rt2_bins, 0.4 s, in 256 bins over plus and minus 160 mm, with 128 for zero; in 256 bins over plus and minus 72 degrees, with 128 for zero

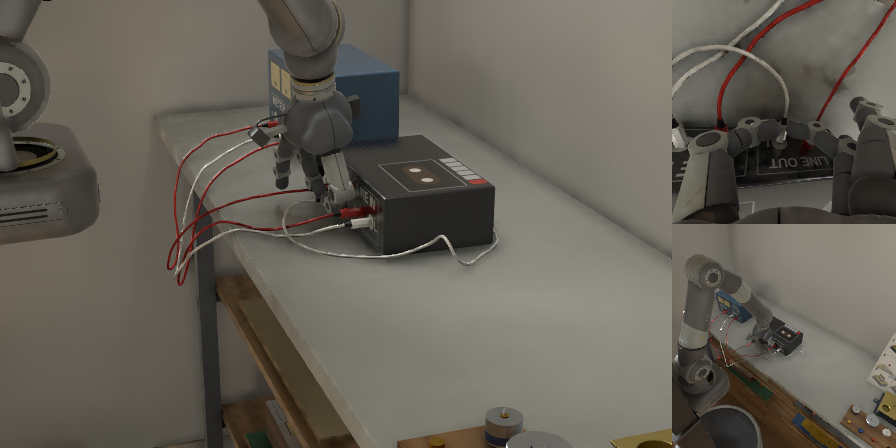R 497 7 31, 15 19 -97, -8 98 17, 5, tips 0 -16 157, 30 95 176, 0 12 159, -30 94 176. Base. Camera -21 -1443 571, 32 88 -35, 94 -35 -1

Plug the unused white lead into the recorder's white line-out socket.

0 129 128 129 128 129 126 255 128 128 128 128 128 128 128 128 128 128 128 128 128 128 128
